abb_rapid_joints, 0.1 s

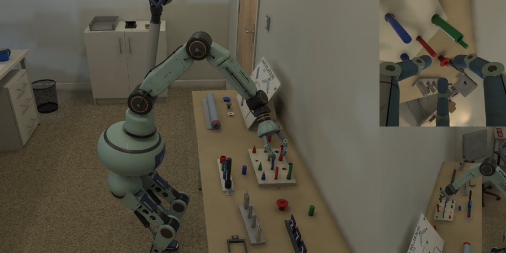R joints -5 29 100 105 -39 -63, 594 -101 906, 44 -56 -70, 43 -55 71, 38, tips 0 -27 147, 23 13 147, -23 14 146. Torso joints 207. Base. Camera 588 -1475 1793, -23 84 -49, 97 26 -1
MoveAbsJ [-4.5,28.8,99.7,105.0,-38.7,-62.8], vmax, fine, tool0;
g_MoveTo 38.0;
Set_thumb [0.0,-27.2,146.6];
Set_index [23.4,13.4,146.8];
Set_middle [-23.2,13.5,146.5];
Set_torso [207.0];
Set_base [0.0,0.0,0.0];

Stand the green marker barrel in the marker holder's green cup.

MoveAbsJ [-5.3,33.8,90.9,108.5,-40.6,-67.3], vmax, fine, tool0;
g_MoveTo 37.7;
Set_thumb [0.0,-27.0,146.6];
Set_index [23.3,13.5,146.8];
Set_middle [-23.0,13.5,146.5];
